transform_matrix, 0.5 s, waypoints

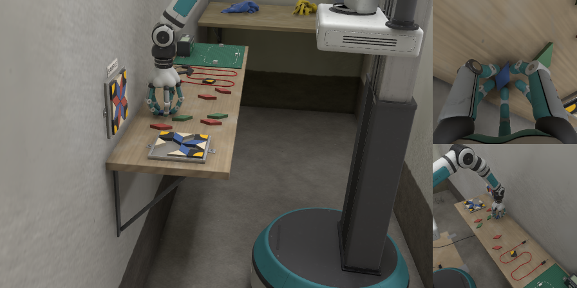R 636 143 20, 0 0 -100, 20 98 0, 42, tips 0 -29 146, 27 -9 147, 17 24 147, -17 23 147, -28 -9 147. Base. Camera 238 1623 645, 13 -89 -44, -99 -16 4
matrix: -0.979 0.205 -0.003 0.636 0.205 0.979 0.003 0.143 0.004 0.002 -1.000 0.020; gripper: 0.042; thumb: 0.000 -0.029 0.146; index: 0.027 -0.009 0.147; middle: 0.017 0.024 0.147; ring: -0.017 0.023 0.147; little: -0.028 -0.009 0.147
base: 0.000 0.000 0.000

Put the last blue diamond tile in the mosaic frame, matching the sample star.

matrix: -0.977 0.213 -0.004 0.636 0.213 0.977 0.002 0.143 0.004 0.001 -1.000 0.017; gripper: 0.037; thumb: 0.000 -0.027 0.146; index: 0.024 -0.008 0.147; middle: 0.015 0.020 0.147; ring: -0.015 0.020 0.147; little: -0.024 -0.008 0.147
